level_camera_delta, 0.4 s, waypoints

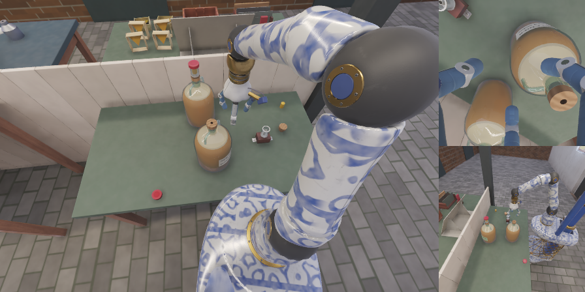R 56 505 432, 0 100 -1, -93 -1 -36, 72, tips 0 -44 146, 38 22 146, -38 22 146. Base. Camera 1519, 0 87 50, 100 0 0

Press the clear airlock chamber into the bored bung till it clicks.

R602597533500509499501t500500500i500500500m500501500
